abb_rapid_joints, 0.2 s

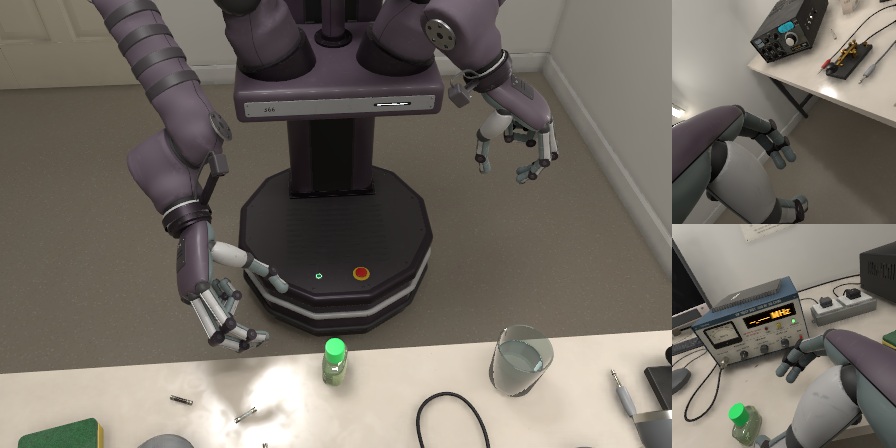R joints 25 40 29 104 -11 -13 30, 734 -141 111, 30 75 -59, 93 -36 2, 70, tips 15 0 139, 24 84 141, 6 85 140, -9 32 70, -22 32 62. L joints -74 74 -103 119 -145 -46 -145, 543 221 170, 0 0 -100, -32 -95 0, 38, tips 15 -15 140, 24 -69 141, 6 -69 141, -9 -32 70, -22 -32 62. Torso joints 444. Camera 1140 -81 716, -68 5 -74, 7 100 0
T_ROB_R: MoveAbsJ [24.7,39.6,28.6,104.0,-11.0,-13.1,30.0], vmax, fine, tool0;
T_ROB_R: g_MoveTo 69.8;
T_ROB_R: Set_thumb [14.8,-0.5,139.2];
T_ROB_R: Set_index [23.8,83.9,141.0];
T_ROB_R: Set_middle [6.2,84.7,140.0];
T_ROB_R: Set_ring [-8.6,32.0,70.1];
T_ROB_R: Set_little [-22.3,31.9,62.3];
T_ROB_L: MoveAbsJ [-74.3,73.8,-103.3,119.1,-145.2,-46.1,-144.6], vmax, fine, tool0;
T_ROB_L: g_MoveTo 38.3;
T_ROB_L: Set_thumb [15.2,-15.5,139.7];
T_ROB_L: Set_index [24.2,-68.7,140.6];
T_ROB_L: Set_middle [6.3,-68.9,140.7];
T_ROB_L: Set_ring [-8.9,-32.3,70.1];
T_ROB_L: Set_little [-22.3,-31.9,62.4];
Set_torso [443.5];

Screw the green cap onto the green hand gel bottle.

Stop;
